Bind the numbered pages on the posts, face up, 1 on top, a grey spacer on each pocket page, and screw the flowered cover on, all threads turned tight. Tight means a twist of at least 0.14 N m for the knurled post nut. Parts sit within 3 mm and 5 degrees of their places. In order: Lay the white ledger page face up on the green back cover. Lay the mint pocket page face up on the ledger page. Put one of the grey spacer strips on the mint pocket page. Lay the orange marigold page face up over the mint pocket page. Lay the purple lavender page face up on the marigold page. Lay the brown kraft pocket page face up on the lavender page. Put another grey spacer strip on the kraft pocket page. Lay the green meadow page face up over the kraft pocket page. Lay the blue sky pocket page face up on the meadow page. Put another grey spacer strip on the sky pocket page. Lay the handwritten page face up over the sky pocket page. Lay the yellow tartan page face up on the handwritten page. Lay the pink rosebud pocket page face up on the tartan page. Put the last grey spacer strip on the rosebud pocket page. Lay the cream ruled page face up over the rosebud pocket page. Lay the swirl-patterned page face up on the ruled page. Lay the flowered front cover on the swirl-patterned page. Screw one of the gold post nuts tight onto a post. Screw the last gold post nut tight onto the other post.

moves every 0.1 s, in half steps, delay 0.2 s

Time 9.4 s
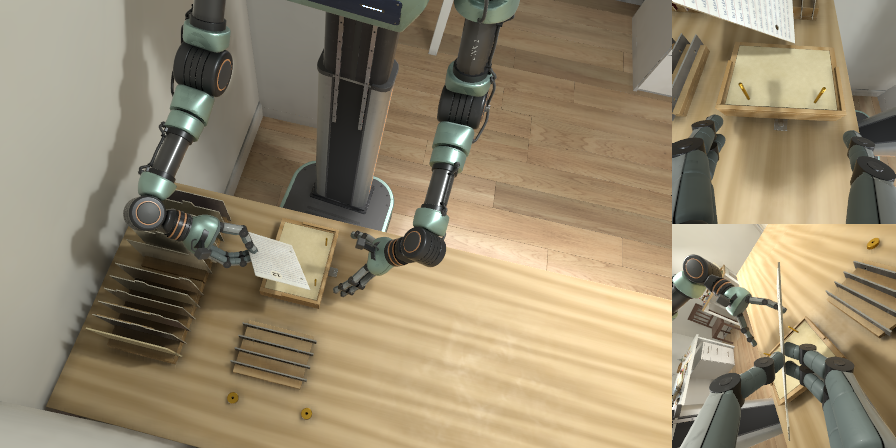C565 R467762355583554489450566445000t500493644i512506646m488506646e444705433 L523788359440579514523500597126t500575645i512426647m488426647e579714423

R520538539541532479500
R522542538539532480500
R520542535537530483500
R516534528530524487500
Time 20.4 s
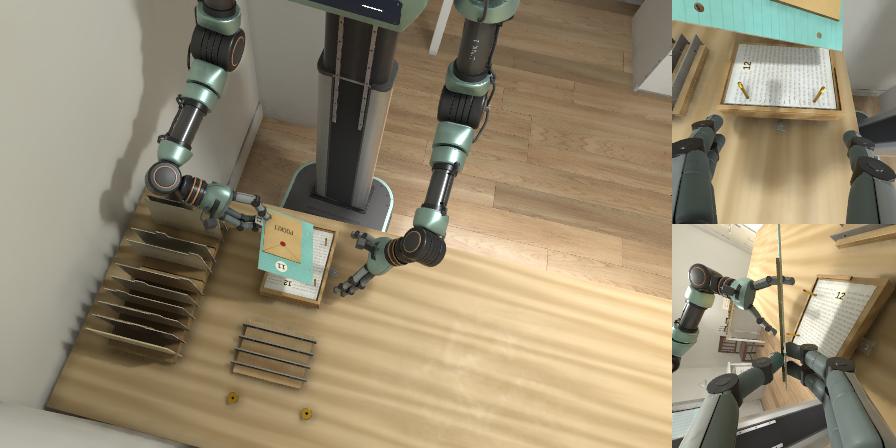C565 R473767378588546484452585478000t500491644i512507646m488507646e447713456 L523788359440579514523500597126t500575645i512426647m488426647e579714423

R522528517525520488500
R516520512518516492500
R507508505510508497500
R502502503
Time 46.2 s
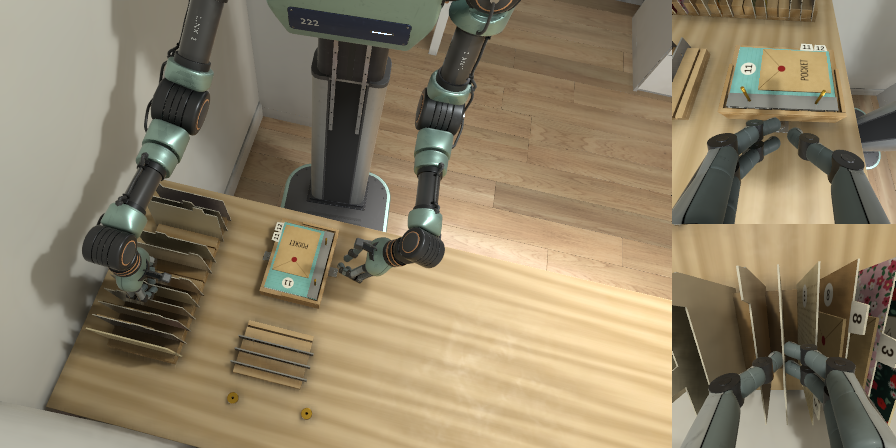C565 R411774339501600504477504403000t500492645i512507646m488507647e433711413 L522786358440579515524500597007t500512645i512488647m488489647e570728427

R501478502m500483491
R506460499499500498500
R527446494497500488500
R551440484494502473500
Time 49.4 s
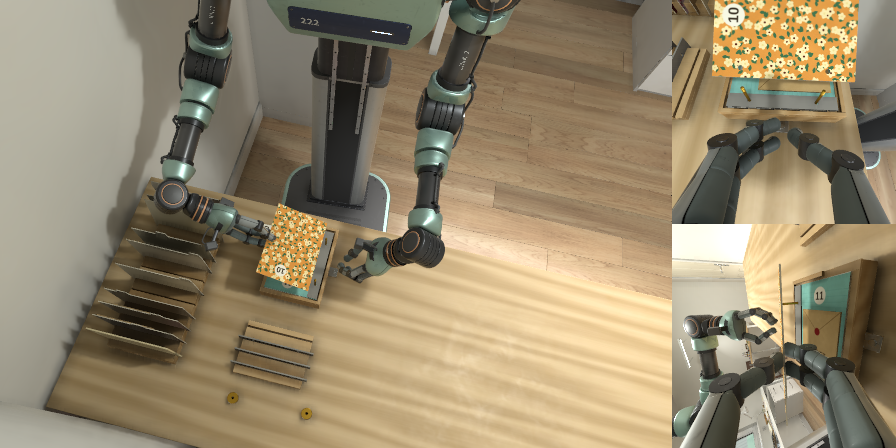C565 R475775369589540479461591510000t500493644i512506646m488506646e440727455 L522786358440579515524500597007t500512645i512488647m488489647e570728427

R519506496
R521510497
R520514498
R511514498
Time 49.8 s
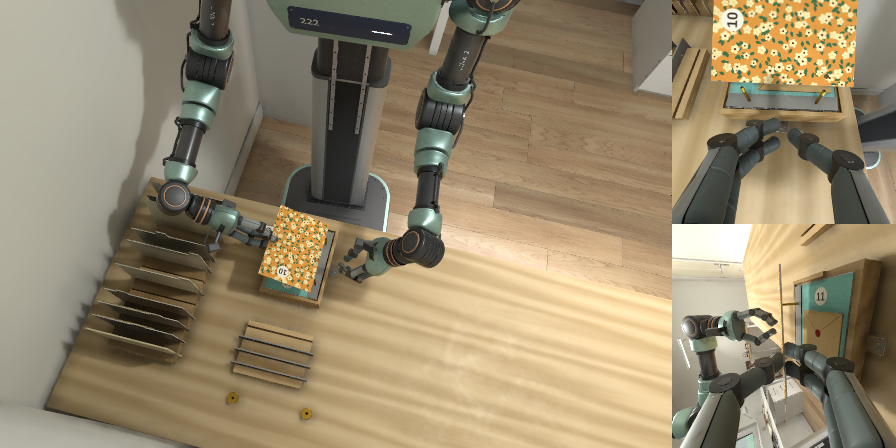C565 R477776368589540479461591509000t500493644i512506646m488506646e441727454 L522786358440579515524500597007t500512645i512488647m488489647e570728427

R504514500499500503500 L501498502
R501512502500500507500
R498512501502500511500
R498510501503500512500
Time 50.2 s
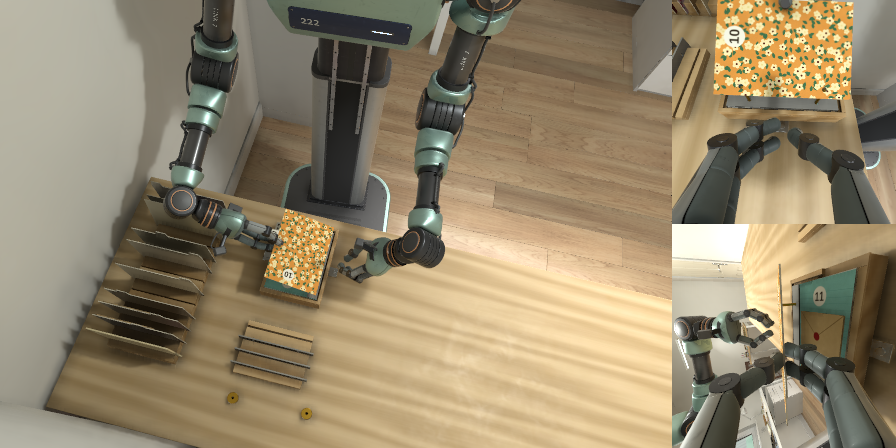C565 R479779368589541479460591509000t500493644i512506646m488506646e444728453 L522786358440579515524500597007t500512645i512488647m488489647e570728427

R498508501503500510500
R499504503501500506500
hold
hold
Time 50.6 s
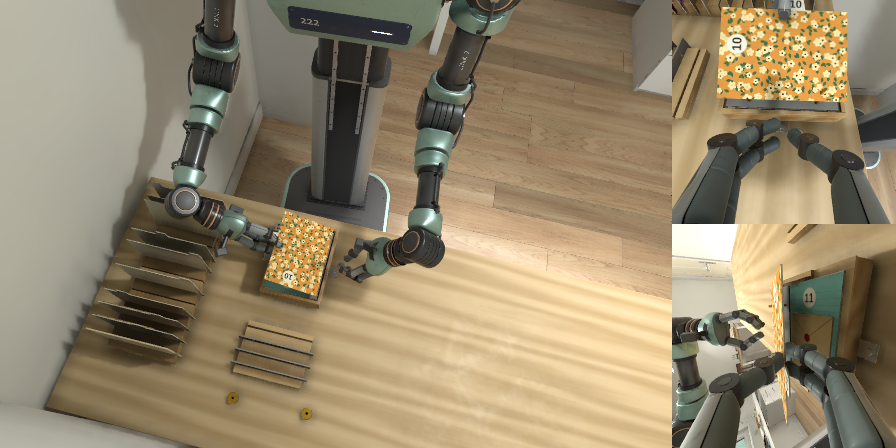C565 R479782368586548480454588511000t500493644i512506646m488506646e445728453 L522786358440579515524500597007t500512645i512488647m488489647e570728427

R501510502502500508500
R501524502505500516500
R499532503506500522500
R499534503507500524500
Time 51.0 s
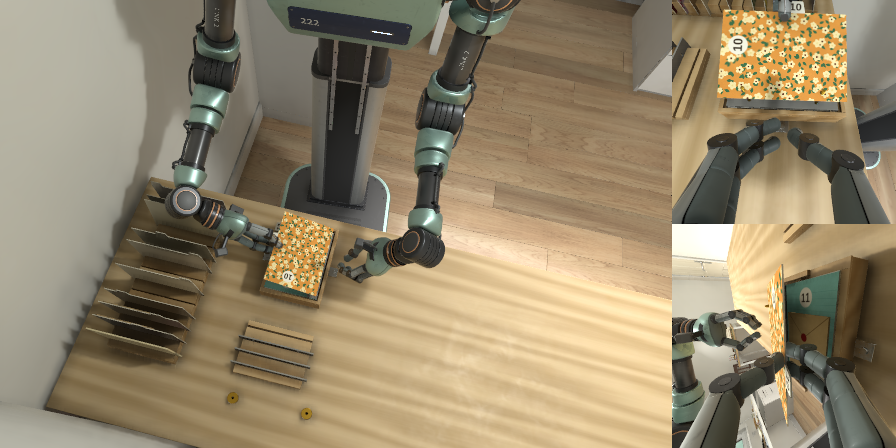C565 R479782368585549480452587511000t500493644i512506646m488506646e445728453 L522786358440579515524500597007t500512645i512488647m488489647e570728427

R499534503507500524500
R499528503505500520500t500515492i500487494m500486493
R499516503503500512500t500505498i500495498m500495498
Rt500499501i500500499m500500499
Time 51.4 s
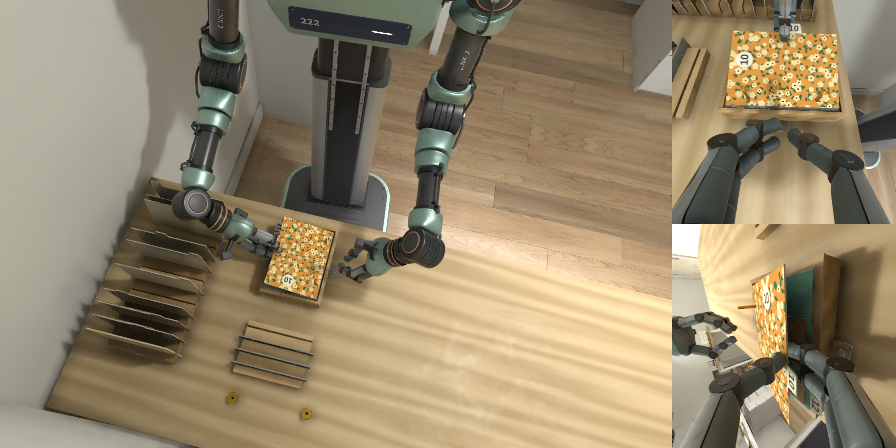C565 R478791368575564483438577515000t500494644i512507646m488507646e449729452 L522786358440579515524500597007t500512645i512488647m488489647e570728427

Rt500497500i500501499m500501499
Rt500496500i500501499m500501499
Rt500497500
hold
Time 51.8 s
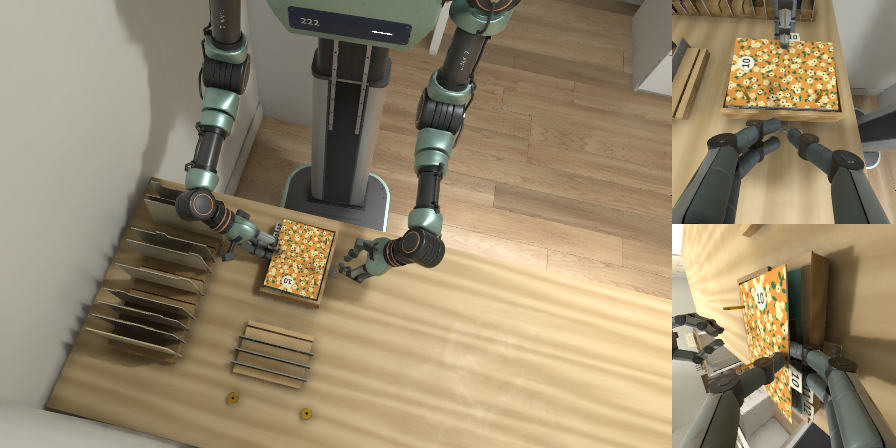C565 R478793368572568483434573516000t500493644i512510647m488510647e450729452 L522786358440579515524500597007t500512645i512488647m488489647e570728427

hold
R499498503499500503500
R491498505501500509500
R481496507505500516500
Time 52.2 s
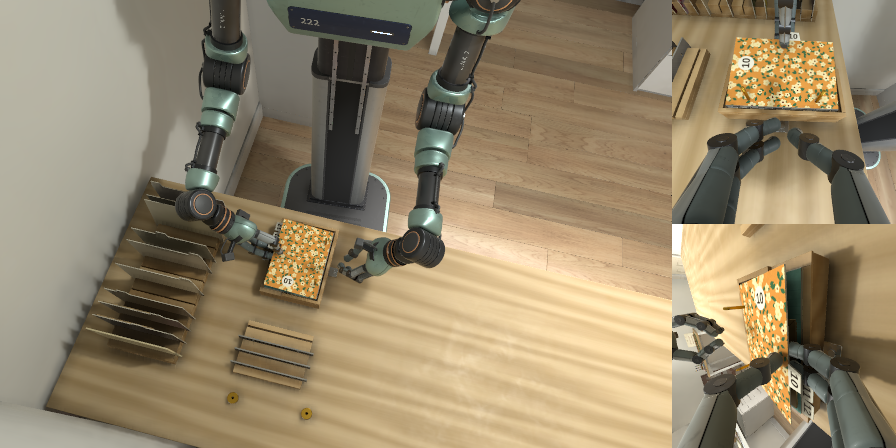C565 R478793368571568483434573516003t500490644i512510646m488510646e450729452 L522786358440579515524500597007t500512645i512488647m488489647e570728427

R473494509507500524500
R471490510506500527500
R473464509506500522500
R478434506504496514500t500501500
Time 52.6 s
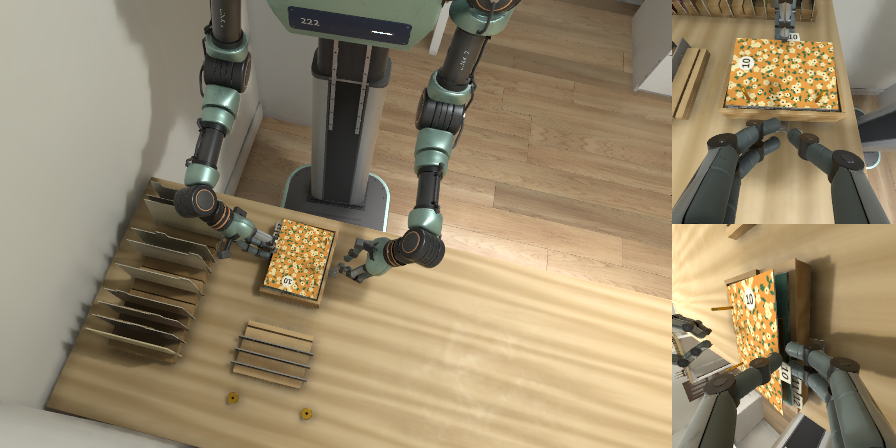C565 R474793369564576485426565517004t500490644i512510646m488510646e450729454 L522786358440579515524500597007t500512645i512488647m488489647e570728427

R486414504500482507500t500500501i500501500m500501500
R492406502496466505500t500499501
R491412501494454506500t500498501i500502500
R484422505492446507500m500501500
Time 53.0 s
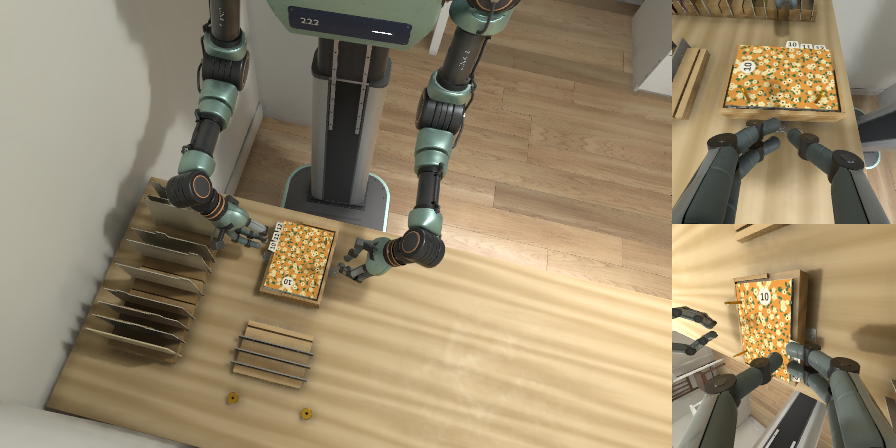C565 R469779370555583491418556512004t500490644i512510646m488511646e449729455 L522786358440579515524500597007t500512645i512488647m488489647e570728427

R463440517490446510500t500498500
R443458529488446511500t500498500
R424474540486448515500
R413484546482450517500
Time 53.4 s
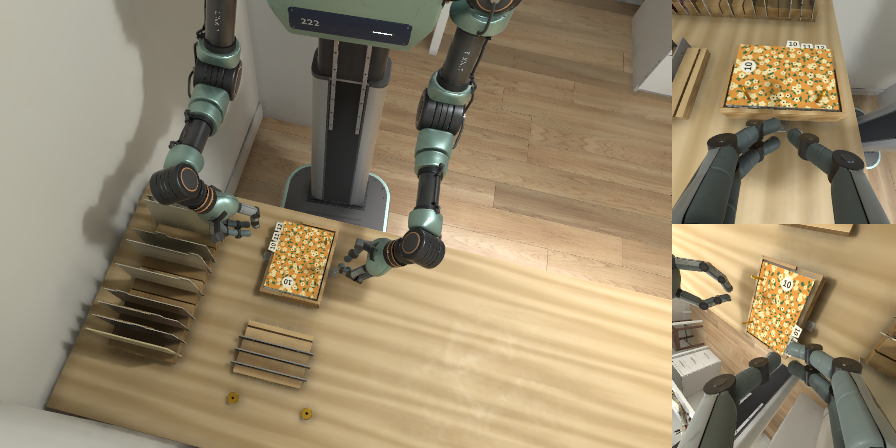C565 R463764372550587505416549476007t500488645i512512646m488512646e446728447 L522787358440579515524500597007t500512645i512488647m488489647e570728427

R411490547483452519500
R417492541483452519500
R428496535484450521500
R439500526486450520500
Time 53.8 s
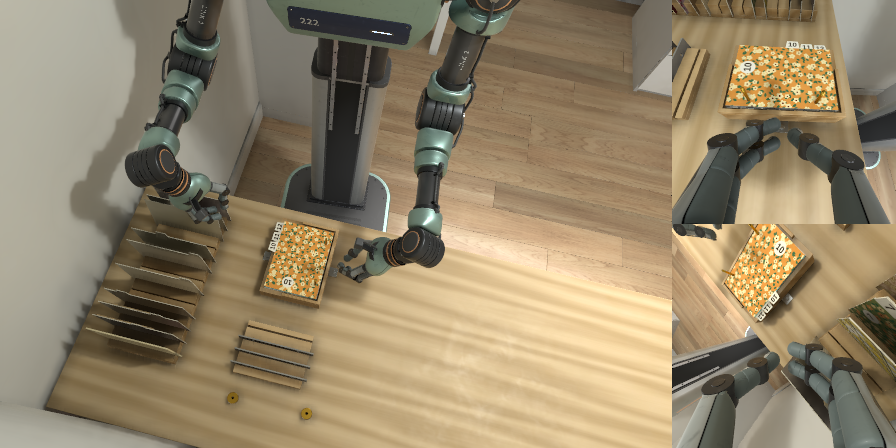C565 R445761381535593510426534442008t500487645i512512646m488512646e432725452 L522786358440579515524500597007t500512645i512488647m488489647e570728427

R451502519487452521500
R460504514487452521500
R465506511489452520500
R468506509490456519500
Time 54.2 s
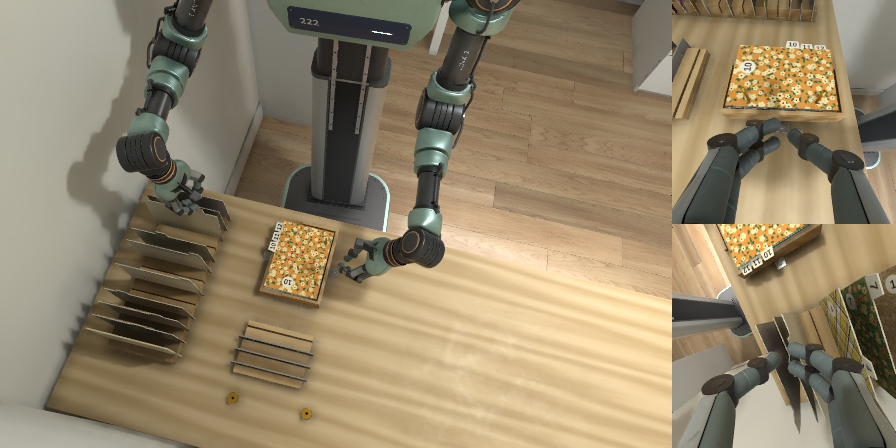C565 R431762386517598509449517416008t500487645i512512646m488512646e423721458 L522786358440579515524500597007t500512645i512488647m488489647e570728427

R476506507491466517500
R484504505494476513500
R493500504497488506500
hold
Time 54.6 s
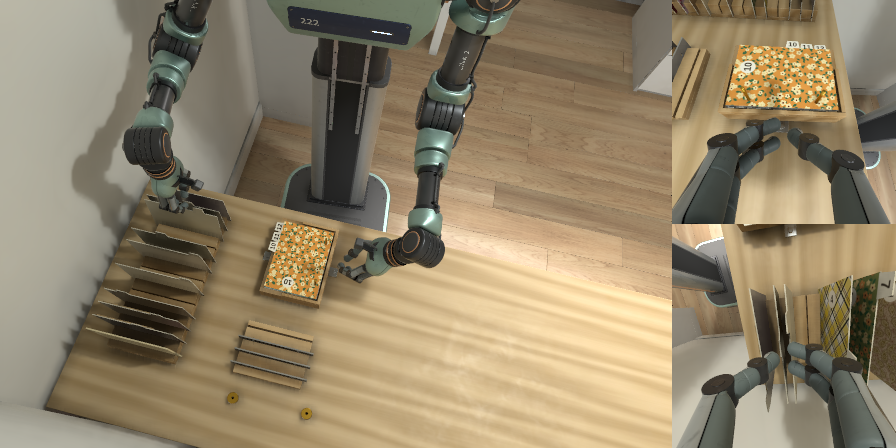C565 R425763387503600505474505404008t500487645i512512646m488512646e423721462 L522786358440579515524500597007t500512645i512488647m488489647e570728427

R501498502
R501498502500500500500
R502500503
R500510507
R498520513
R498528513
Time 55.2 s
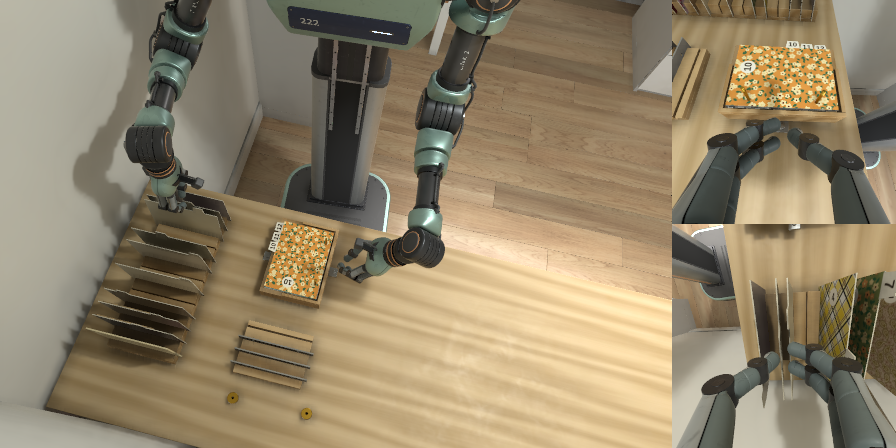C565 R424764387501600504477505403008t500487645i512512646m488512646e423721463 L522786358440579515524500597007t500512645i512488647m488489647e570728427

R502532511t500502500i500498500m500498500
R504532507t500503499i500498499m500497499
R503528505t500502500i500498500m500497500
R502516503t500503501i500496501m500496501
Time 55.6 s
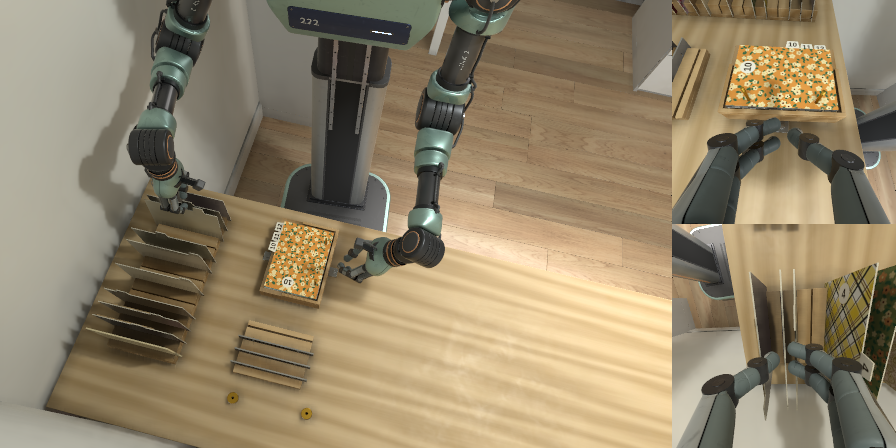C565 R423769389501600504477505403008t500487645i512512646m488512646e425721466 L522786358440579515524500597007t500512645i512488647m488489647e570728427

R502504503t500503501i500497501m500496501
Rt500504500i500496500m500495500
R501496502t500501499i500499499m500498499
R500480500t500510495i500493497m500492496
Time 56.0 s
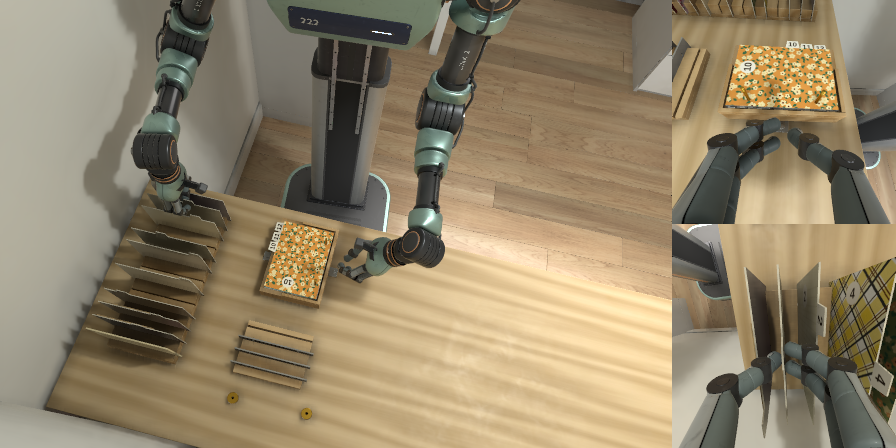C565 R424774390501600504477504403001t500490646i512508647m488508647e426722467 L522786358440579515524500597007t500512645i512488647m488489647e570728427

R505462497499500498500t500518490i500486493m500485492
R526446492496500486500t500523487i500483491m500482490
R550440487494502473500t500521488
R575444477491502461500t500521488
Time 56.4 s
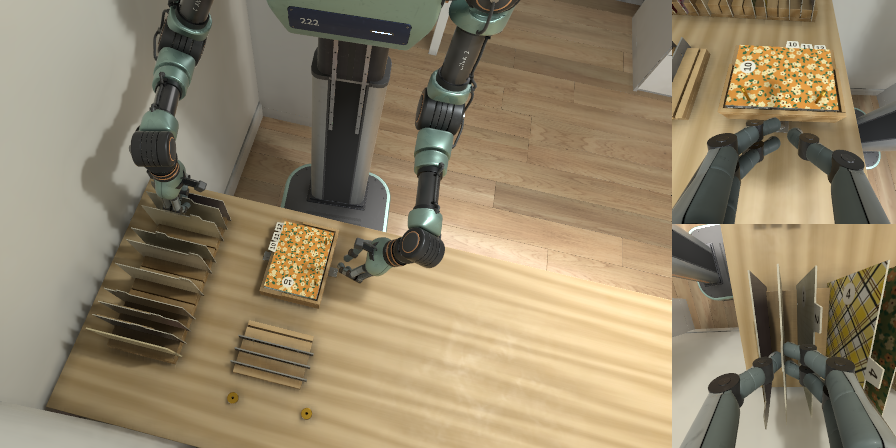C565 R424770390501600504477504403000t500492645i512506646m488506646e425721466 L522786358440579515524500597007t500512645i512488647m488489647e570728427

R591456473490502450500
R600462472489504446500
R600464472489504446500
R597468472492508447500
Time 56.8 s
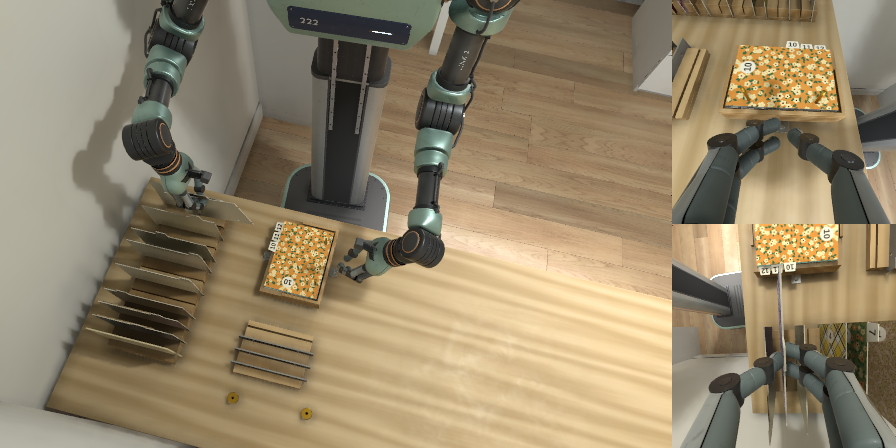C565 R439759385527596499477505403000t500493644i512506646m488505646e421719464 L522786358440579515524500597007t500512645i512488647m488489647e570728427

R594474471497512446500
R579486473508520449500
R559500478522528457500
R539514484532532468500
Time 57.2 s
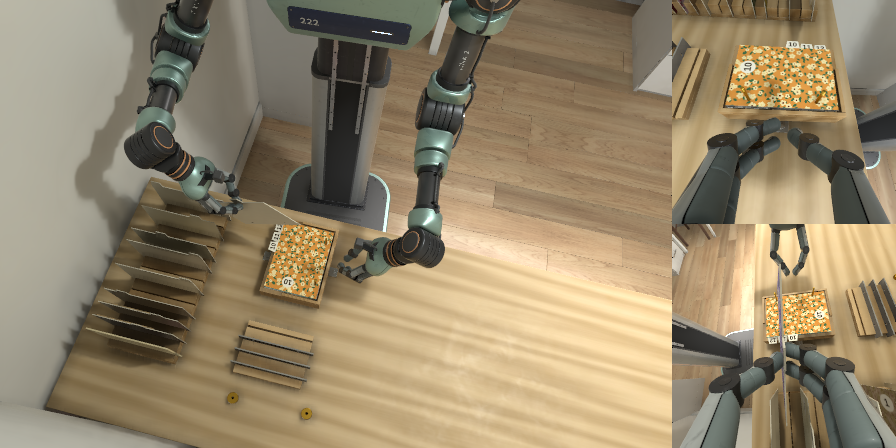C565 R460752379561578492474510404000t500493644i512506646m488505646e425722462 L522786358440579515524500597007t500512645i512488647m488489647e570728427

R522524490539532475500
R511526491541532479500
R509528492542534480500
R509528492542534480500
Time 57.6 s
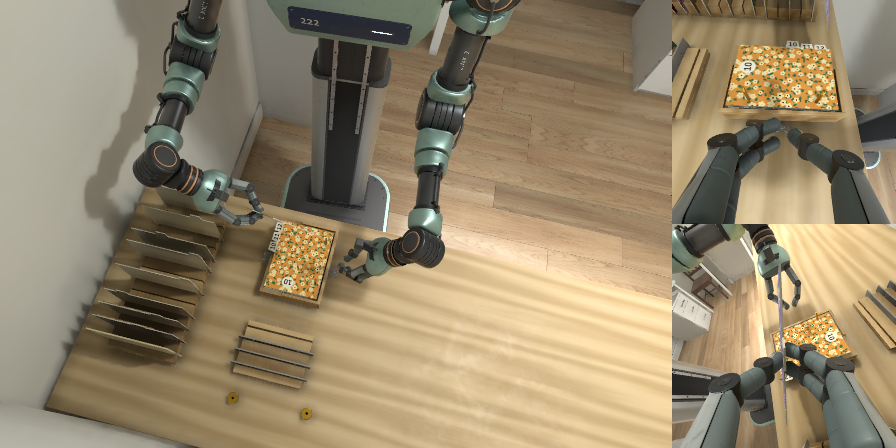C565 R469754375577563491460538416000t500493644i512506646m488505646e432725459 L522786358440579515524500597007t500512645i512488647m488489647e570728427

R509528492542534480500
R511528491540534481500
R512530493540532481500
R510534494542532480500
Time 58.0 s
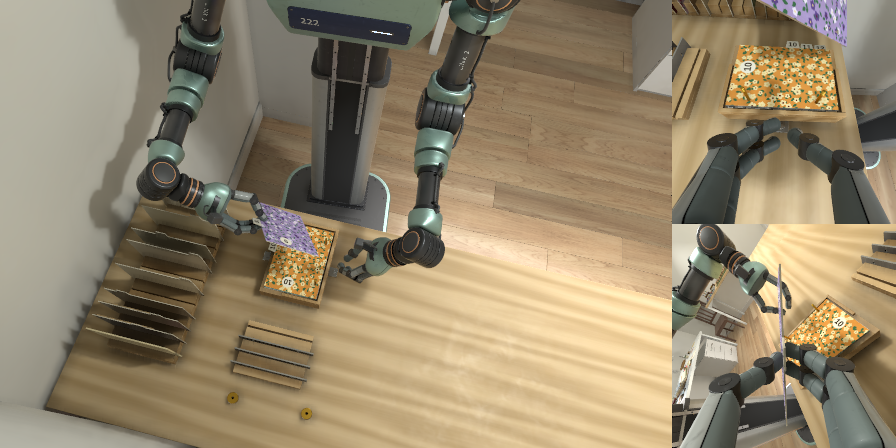C565 R471760373584554490450567445000t500493644i512506646m488505646e434726457 L522786358440579515524500597007t500512645i512488647m488489647e570728427

R509536492540532481500
R509538492540532481500
R509540495538528482500
R507532496530522487500
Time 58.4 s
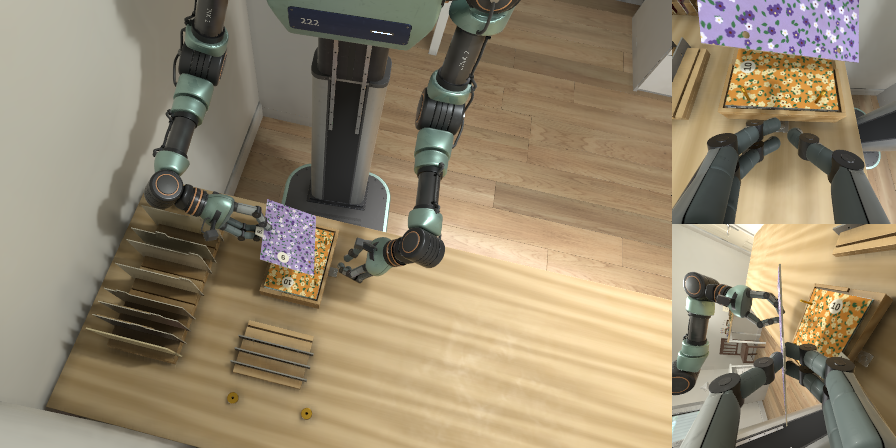C565 R473767371587546485451584475000t500493644i512506646m488505646e437726457 L522786358440579515524500597007t500512645i512488647m488489647e570728427

R505520497519516493500
R504508500510508497500
hold
R501498502
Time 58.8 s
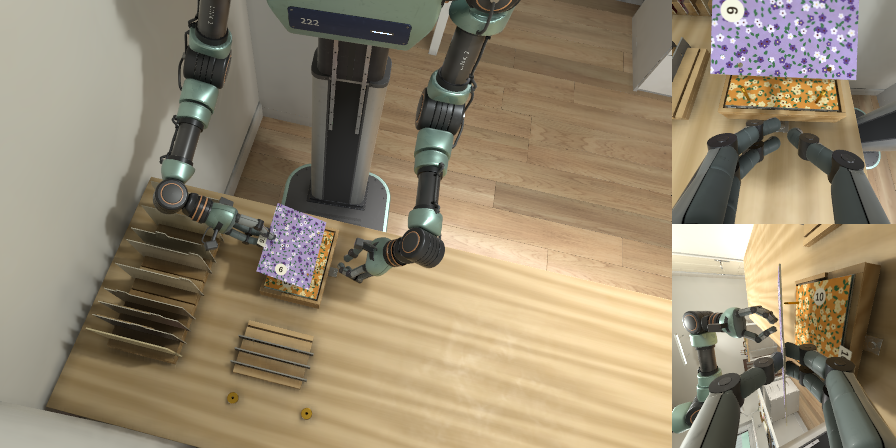C565 R475775369589541479460591508000t500493644i512506646m488505646e440727455 L522786358440579515524500597007t500512645i512488647m488489647e570728427

hold
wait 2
R509502499
R519508496498498501500
R522512494
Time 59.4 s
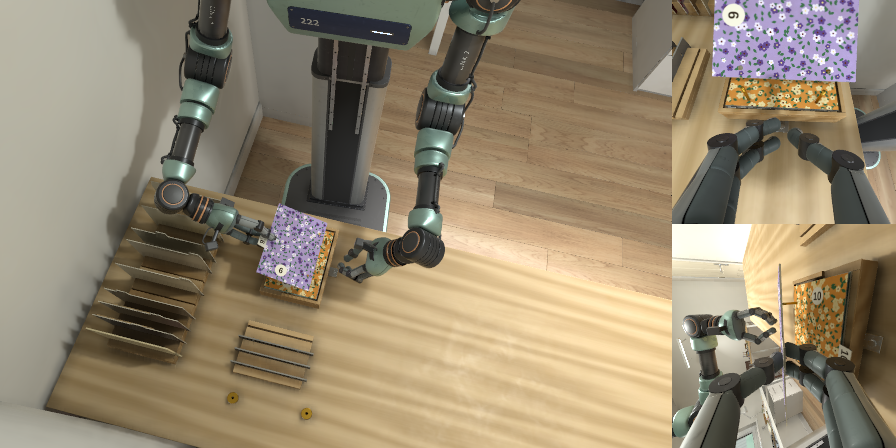C565 R475775369589541479460591509000t500493644i512506646m488505646e440727455 L522786358440579515524500597007t500512645i512488647m488489647e570728427

R519512496
R512514500
R505514501
R501512502500500504500
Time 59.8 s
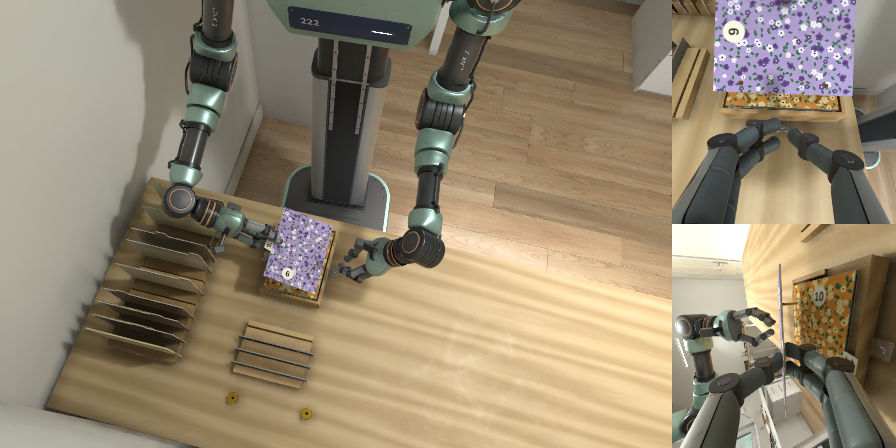C565 R479778368589541479460591509000t500493644i512506646m488505646e443728454 L522786358440579515524500597007t500512645i512488647m488489647e570728427

R498510501502500511500
R499510503503500512500
R499506503503500510500
R501504502501500506500
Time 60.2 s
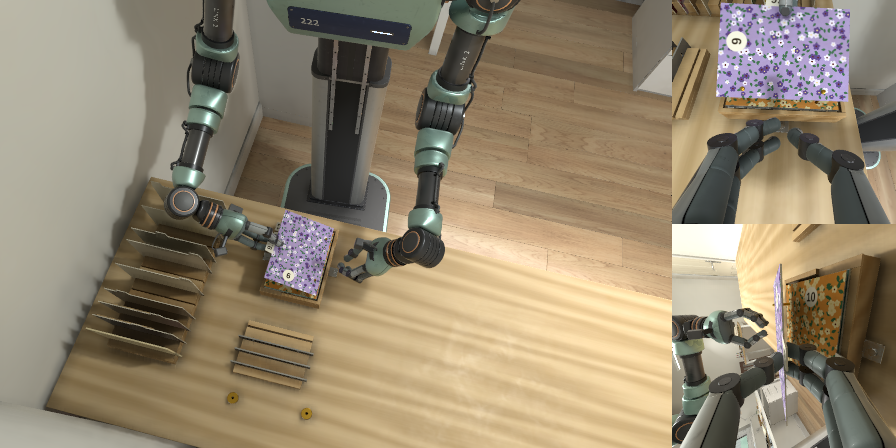C565 R479781368587545480456589509000t500493644i512506646m488505646e444728453 L522786358440579515524500597007t500512645i512488647m488489647e570728427

hold
hold
hold
R499508503502500508500
